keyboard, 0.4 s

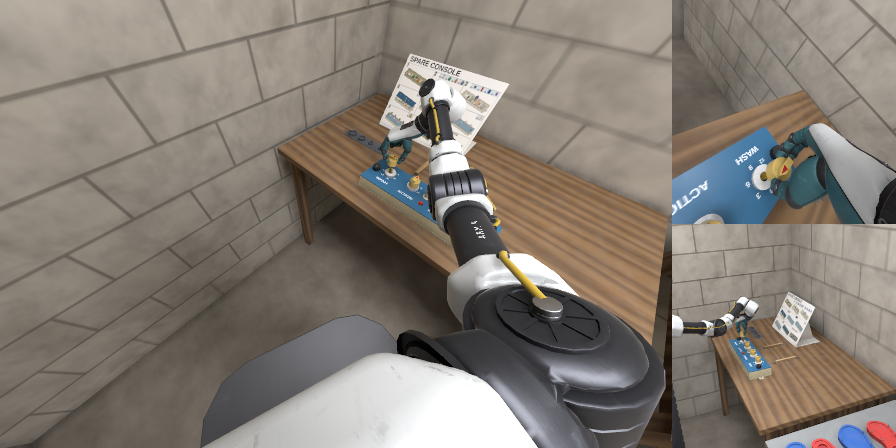R 206 498 641, 0 100 0, -93 0 37, 25, tips 15 26 124, 24 66 125, 6 67 125, -11 43 56, -22 42 51. Base. Head -25 52. Camera 618, 1 81 59, 100 -1 0

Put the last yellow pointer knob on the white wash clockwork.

> f17 x15
